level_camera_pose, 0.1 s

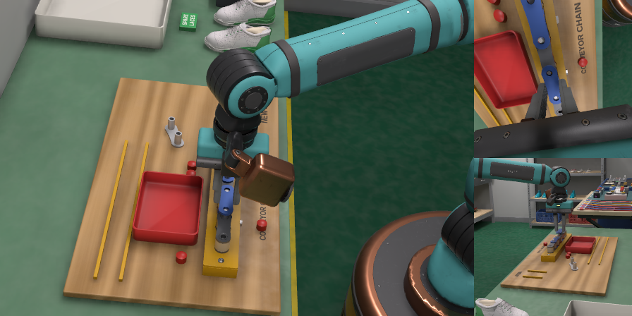R 73 879 975, 0 100 0, 100 0 -3, 21. Camera 972, 6 63 77, 99 -10 0
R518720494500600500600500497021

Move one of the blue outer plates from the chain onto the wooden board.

R521717491500600500600500497000
